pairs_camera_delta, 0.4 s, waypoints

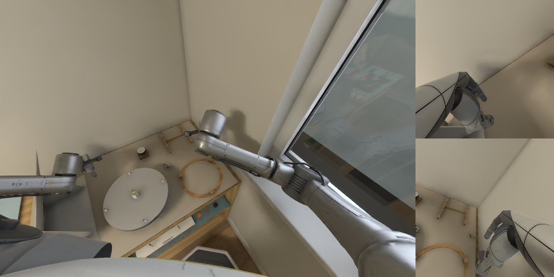R -13 5 719, 0 65 76, -12 -75 65, 17, tips 16 28 122, 18 74 123, 7 47 80, -11 43 71. L -578 164 777, -5 69 72, 63 58 -51, 20, tips 14 -25 134, 17 -76 135, 7 -47 80, -11 -44 72. Base. Camera 1631, 0 -65 -76

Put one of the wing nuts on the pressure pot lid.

R: position x=+0 y=+1 z=+0 grip=-1 thumb thumb_x=+0 thumb_y=+0 thumb_z=+0 middle middle_x=+0 middle_y=+0 middle_z=-1 ring ring_x=+0 ring_y=+0 ring_z=-1 | L: position x=-90 y=-13 z=+53 rotation rx=-1.0 ry=-18.1 rz=-18.5 grip=+1 thumb thumb_x=+0 thumb_y=+0 thumb_z=+0 index index_x=+0 index_y=-1 index_z=+1 middle middle_x=+0 middle_y=+0 middle_z=+1 ring ring_x=+0 ring_y=+0 ring_z=+1 | base forward=+0 left=+0 turn_left=+0.0
